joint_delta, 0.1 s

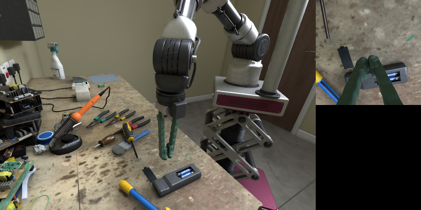R joints -46 57 33 85 143 -50 -45, 281 545 822, -1 -1 -100, -68 -73 1, 0. Torso joints 173. Camera 210 888 1127, 26 -87 -41, -95 -31 5

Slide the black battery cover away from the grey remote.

R499519502467499480483500
